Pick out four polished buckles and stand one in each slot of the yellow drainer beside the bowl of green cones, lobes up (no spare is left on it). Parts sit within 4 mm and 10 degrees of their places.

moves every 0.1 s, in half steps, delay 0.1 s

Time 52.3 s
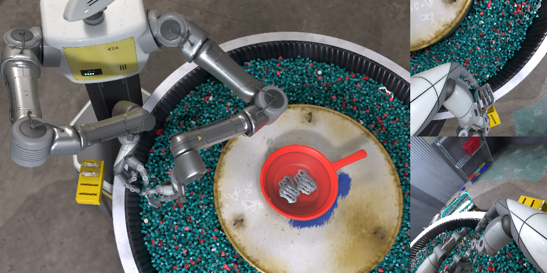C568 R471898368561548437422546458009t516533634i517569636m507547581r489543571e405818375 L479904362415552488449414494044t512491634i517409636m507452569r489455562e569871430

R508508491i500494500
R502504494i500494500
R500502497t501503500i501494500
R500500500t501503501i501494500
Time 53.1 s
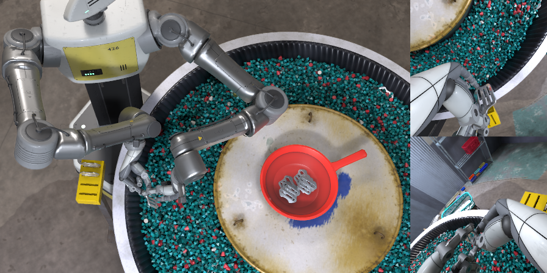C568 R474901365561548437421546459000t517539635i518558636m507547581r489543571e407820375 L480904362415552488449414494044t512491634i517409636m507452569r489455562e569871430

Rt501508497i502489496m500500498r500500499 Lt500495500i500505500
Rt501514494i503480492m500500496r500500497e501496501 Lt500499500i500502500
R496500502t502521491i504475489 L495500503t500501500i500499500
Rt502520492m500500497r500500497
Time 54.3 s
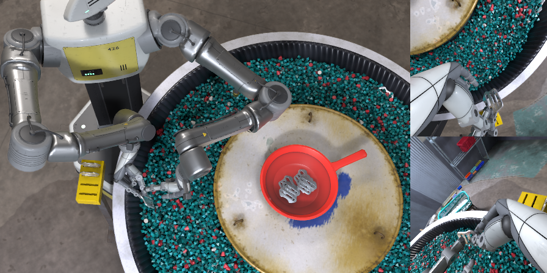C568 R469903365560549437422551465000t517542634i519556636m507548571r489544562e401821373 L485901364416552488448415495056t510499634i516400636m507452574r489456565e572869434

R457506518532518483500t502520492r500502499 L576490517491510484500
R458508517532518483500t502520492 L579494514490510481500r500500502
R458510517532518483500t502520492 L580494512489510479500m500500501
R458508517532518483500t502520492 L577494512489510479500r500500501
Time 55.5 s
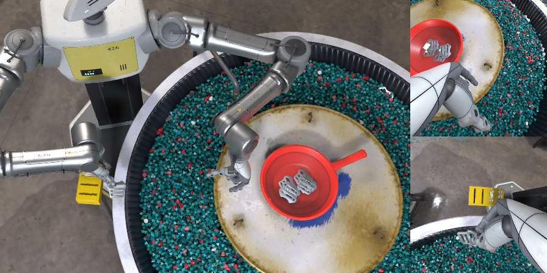C568 R444910375560565454448576539000t517542634i519556636m507549568r489546561e352835370 L536899373439579489422443526057t510500634i516399636m506453580r489457571e587853466

R457510518532516483500t502520492 L577500515488510481500
R458510517530518481500t502520492 L579502517489510479500e504472549
R458510517530518481500t502520492 L579504517489508479500
R457510515532518483500t503520492 L576506517488508481500
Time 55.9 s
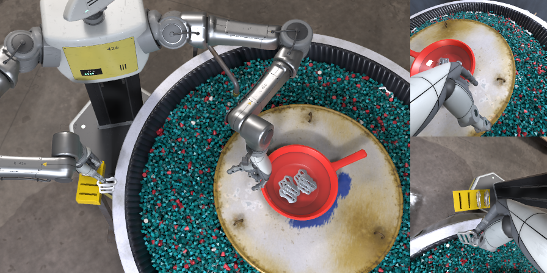C568 R435912380564567461466569564000t517542634i519556636m507549568r489546561e331844378 L556899376451586485416459537057t510500634i516399636m506453580r489457571e588845480

R456510517532518483500t503520492 L576512517489508482500
R457510518532518483500 L578514518489508482500
R458510517530516481500 L578514518489508482500
R458510517530516481500 L576516517489508479500
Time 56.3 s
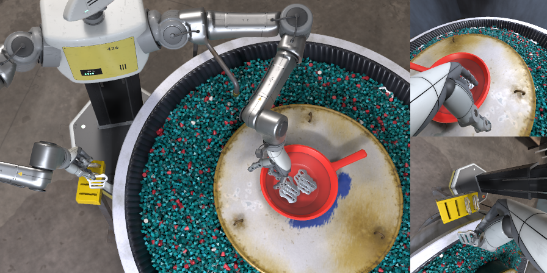C568 R427914383567567467482557580000t517542634i519556636m507549568r489546561e319848385 L571902378460590481415471544057t510500634i516399636m506453580r489457571e588842488

R457512518530518481500 L576520517489508479500
R461516516529518483500 L573522517489508482500
R465522515526514486500 L573520517491508484500
R477538511518508489500 L567518514491508484500
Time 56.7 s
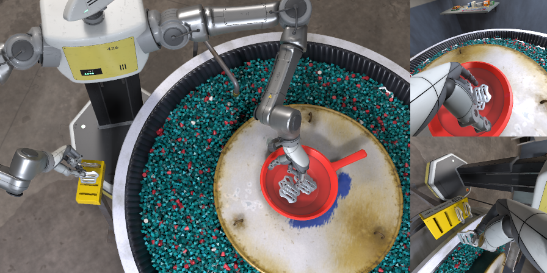C568 R418918387572565474501537593000t517542634i519556636m507549568r489546561e304856399 L589907382472593476415488552057t510500634i516399636m506453580r489457571e587837496

R489552506508504494500 L557514514491506486500
R496554502503502497500 L543512512492504491500
R499544501 L530508508495502493500
R497526503 L514504505
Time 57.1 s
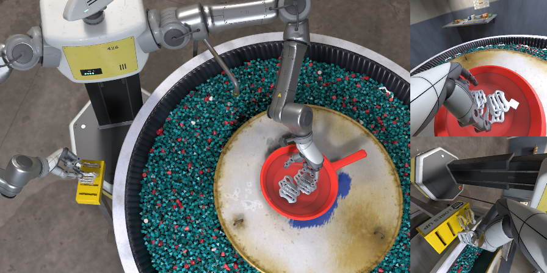C568 R416928387574563476505531595000t517542634i519556636m507549568r489546561e304863401 L601910384479594473417498556057t510500634i516399636m506453580r489457571e586836498

L504498504499500499500
hold
hold
hold
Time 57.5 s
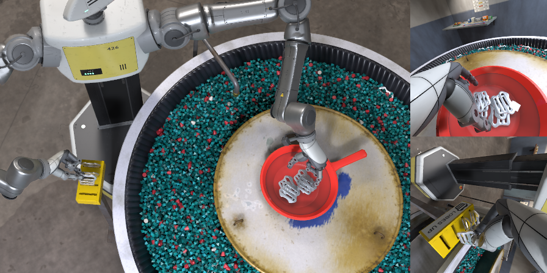C568 R416930388574563476505531595000t517542634i519556636m507549568r489546561e303863401 L603911384480594472417499556057t510500634i516399636m506453580r489457571e586836499

hold
R500510503512502495500 L488510487t500499500i500502500
R501520501522504490500 L476522470t499500500
R500522500516502491500 L466532459t500495501i500506501m500500498r500500498
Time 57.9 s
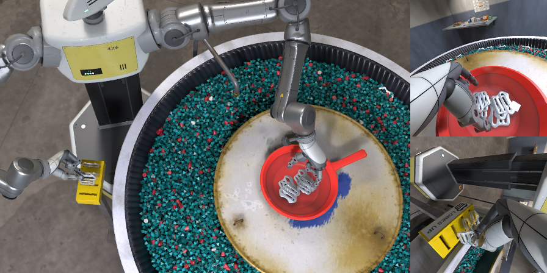C568 R416931388574563477506528596000t517542634i519556636m507549568r489546561e304864401 L602911383480594472417499556057t510500634i516399636m506453580r489457571e587837498

R499516501507500495500 L465536455500500497500t500499500i500501500m500500501r501500500
R497512503 L468536461t500501500m500500501
R500510503e505502494 L474532472t499498500i500503500m500500499r500500499
R499506499511502499500 L482530481t500502499i500499499m500499500r500500501e504536474
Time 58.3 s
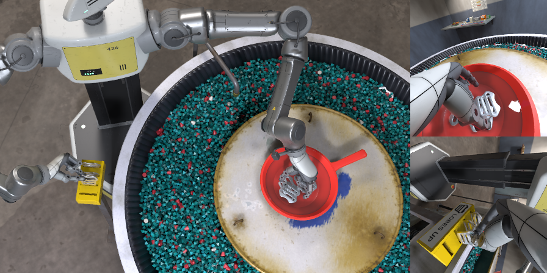C568 R416935388576562482507520598000t517542634i519556636m507549568r489546561e304869401 L595920373481594472417500556054t511498635i516402636m506453580r490457571e589853489

R498504493523500499500 L488530489t500499499
R496504486528500498500 L493528493i500502500m500500501r500500501
R498506485531500498500 L496524496t500495500i500508500m500500497r500500497
R498508485528500498500 L497516500t501498500i500502500m500501500r499500500
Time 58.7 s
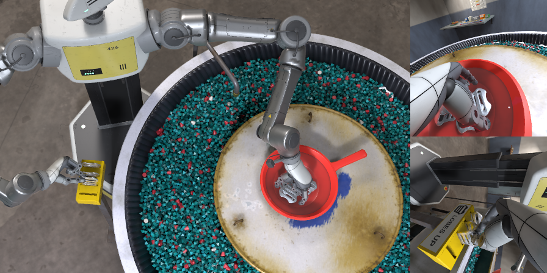C568 R416936387577563490508507599000t517542634i519556636m507549568r489546561e306872400 L593926371481594472417500556054t511498634i517402635m506453580r490457572e589857487

R499510486525500499500 Lt500497500i500502500m500500501
R498510493 L497500503i500496500r500500502
R499508499
R499504501500502500500
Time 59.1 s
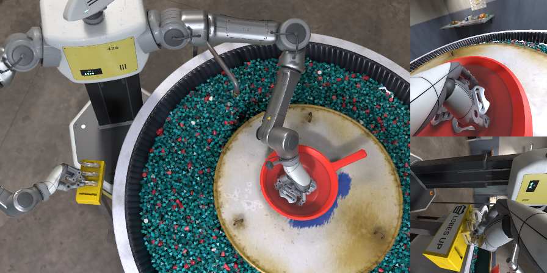C568 R416938384577563501507489599000t517542634i519556636m507549568r489546561e310877397 L593928371481594472417500556049t511494634i517405635m506453580r489457571e589859487

hold
hold
hold
R499500501t502510497i501488496 Lt501497500i500504500
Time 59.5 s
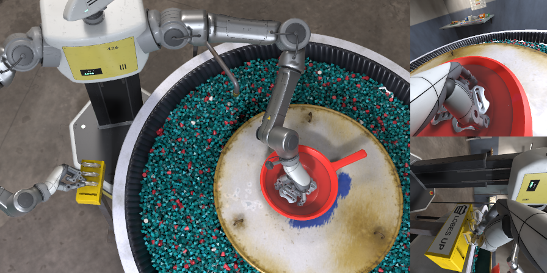C568 R416939384577563501508489599000t517542634i519556636m507549568r489546561e310878397 L593928371481594472417500556049t511494634i517404635m506453580r489457572e589859486

R499502501t500499500i500499500 L500498503500498500500t501495500i500506500
Ri500501500
Lt501495500i500505500
Rt500500499i500501500 Lt500496500m500500499r500500499
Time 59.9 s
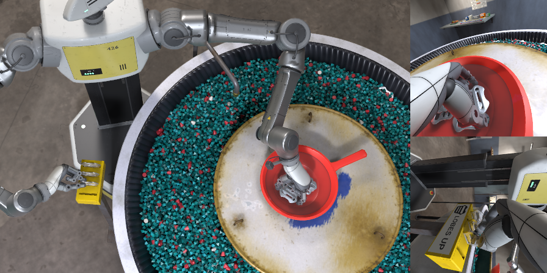C568 R416939384577563501508489599000t517540634i519557636m507549568r489546561e310878397 L593928371481594472417500556045t512491634i517408635m506453580r489457572e589859486

Rt500499500i500501500 Lt500492500i500508500m500500496r500500497
Rt499495500i500505499m500500501 L499498501t500492500i500508500
R496496502t499491500i499511499m500499506r500498505 L499496501t500492500m500500497r500500497
R480478501i498510499m500497506r500499506 L499482501t500492500m500500497r500500497
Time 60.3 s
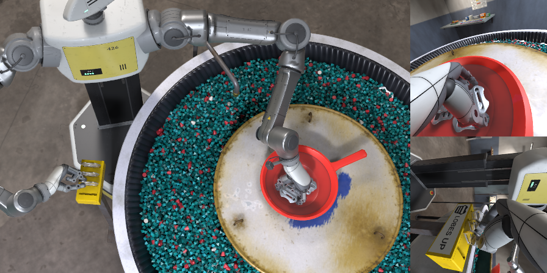C568 R416939384577563501508489599001t516537634i519560636m507549569r489546561e310878398 L593928371481594472417500556043t512491634i516409635m506453577r489457569e589859486

R465456501t499496500i498507500m500497506r500499506 L499464501t500492500m500500497r500500497
R460430502t500500501m500498504r500499506 L500444506t500493500m500500497r500500497
R467414501t500501500m500500502 L501432508t500493500m500500497r500499497
R498414490506504500500m500500503r500499503 L495424509499502501500
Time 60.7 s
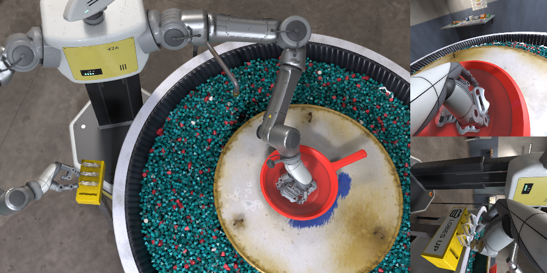C568 R411931384577564500509489599010t515531634i517569635m507545575r489545568e305871401 L593922371481594472417500556043t512491634i516409635m507453574r489457566e589855487

R534424480513508498500t500501500 L486424504496502504500t500492500m500500497r500499498
R568442469518512498500 L466436494492500509500
R588458461521514497500m500501502r500500501e553516446 L441456485488498513500t500492500m500499498r500499498
R598466459522516496500 L421474478485498516500
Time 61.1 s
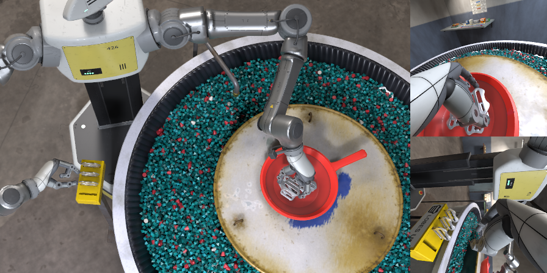C568 R416915380578563501514481597009t516532634i517569635m507545578r489544571e307867397 L590907371478592469417499556043t512490634i516409635m507453570r489455563e588846490

R598468459522518496500 L412484475484498518500
R598466462521518497500m500501501 L408488474481498518500e503534479
R597466463521518497500 L409488476481496518500e503538476
R597466460521518497500 L409490476483496519500
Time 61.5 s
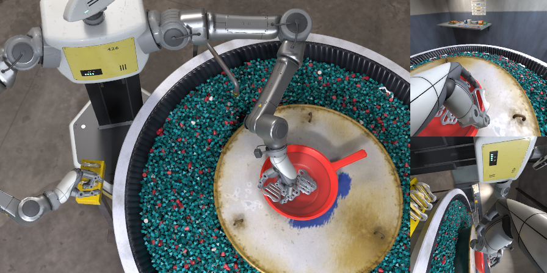C568 R440907370579562503525464590009t516533634i517569635m507546580r489544572e324872384 L570902364467584457416495555044t512490634i516409635m507452569r489455561e589852486

R598466459521518497500 L408492474483498519500
R598466459521518497500 L408488471483498519500
R598468462522518496500 L406490473483498519500
R597466460521520495500 L408490474483498519500e487572451
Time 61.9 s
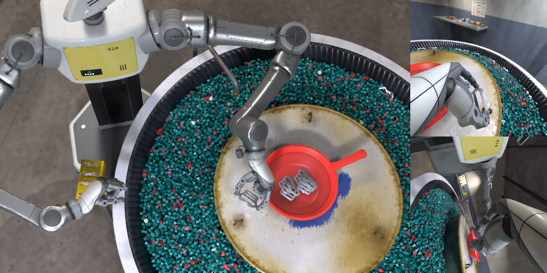C568 R461901361580560504535449579009t516533635i517569635m507547580r489544572e340875375 L550900358457573446416490553044t512490634i516409635m507452569r489455561e588865479

R597466460520520496500 L408490474481498518500e481576449
R597464460521518497500 L406490473480496520500e475580443
R595466462521518497500 L406490473480496520500
R593468462520518496500 L413490474484498518500
